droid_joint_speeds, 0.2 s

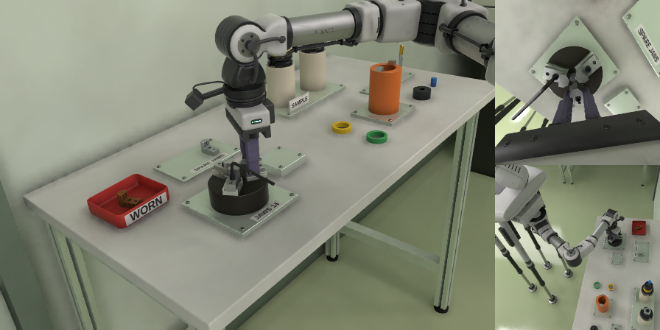R joints 28 92 -86 111 -87 93 7, 653 213 76, 1 0 -100, 97 -24 1, 20. Torso joints 603. Base. Camera -34 590 503, 77 -42 -48, -51 -86 -8

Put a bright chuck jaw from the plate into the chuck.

[0.00, 0.00, 0.00, 0.00, 0.00, 0.00, 0.00, 0.68, 0.000, 0.000, 0.000, 0.00]
